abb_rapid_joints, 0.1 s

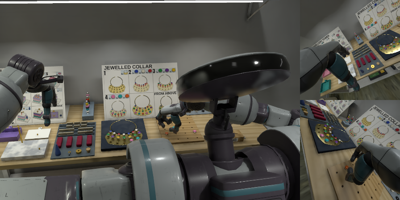R joints 105 43 -73 117 55 -64 35, 720 -14 37, 5 5 -100, 78 62 7, 13, tips 24 35 133, 26 82 135, 9 54 93. L joints 97 94 -40 120 85 -74 29, 603 495 252, 0 0 -100, -100 0 0, 119, tips 21 14 152, 30 -130 154, 6 -130 154. Torso joints 282. Base. Camera -352 283 795, 87 -17 -47, -18 -98 2
T_ROB_R: MoveAbsJ [105.3,43.1,-72.7,116.7,55.3,-64.1,35.3], vmax, fine, tool0;
T_ROB_R: g_MoveTo 13.1;
T_ROB_R: Set_thumb [23.7,34.6,132.7];
T_ROB_R: Set_index [25.7,81.8,135.2];
T_ROB_R: Set_middle [8.5,54.3,92.7];
T_ROB_L: MoveAbsJ [97.2,94.0,-40.3,120.4,84.9,-74.2,29.0], vmax, fine, tool0;
T_ROB_L: g_MoveTo 119.0;
T_ROB_L: Set_thumb [21.4,13.5,151.9];
T_ROB_L: Set_index [29.9,-129.6,153.6];
T_ROB_L: Set_middle [5.8,-130.1,154.5];
Set_torso [282.4];
Set_base [0.0,0.0,0.0];

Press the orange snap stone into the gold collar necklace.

T_ROB_R: MoveAbsJ [104.7,43.2,-72.9,116.6,54.6,-63.8,35.2], vmax, fine, tool0;
T_ROB_R: g_MoveTo 13.7;
T_ROB_R: Set_thumb [23.8,33.7,132.7];
T_ROB_R: Set_index [25.6,81.8,135.1];
T_ROB_R: Set_middle [8.5,54.4,92.9];
T_ROB_L: MoveAbsJ [97.2,93.9,-40.3,120.4,84.9,-74.3,29.0], vmax, fine, tool0;
Set_base [0.2,-0.2,0.0];
